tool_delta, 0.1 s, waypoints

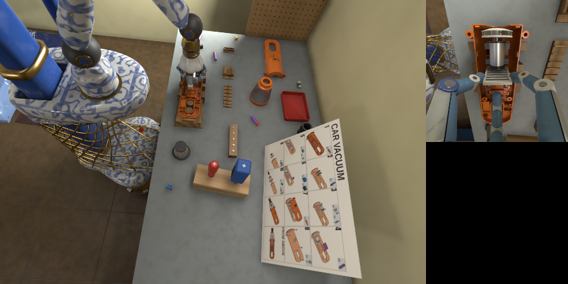R -28 709 617, 1 100 2, 84 0 -54, 41, tips 0 -32 146, 29 17 146, -18 10 143. Base. Camera 1582, 8 90 44, 100 -8 0

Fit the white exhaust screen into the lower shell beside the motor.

R501499503499497500484t500508497i491489496m499500500 B500500500
